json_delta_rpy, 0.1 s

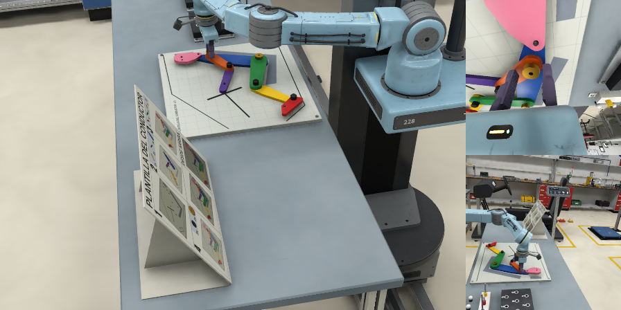R -304 -532 50, 0 1 -100, -100 -6 0, 42. Base. Camera 1469 -710 1061, -76 10 -64, 17 98 -5

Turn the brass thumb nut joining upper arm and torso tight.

{"arm": {"position": {"x": 2.1, "y": -3.9, "z": -0.5}, "rotation": {"roll": 0.1, "pitch": 0.0, "yaw": 12.8}}}
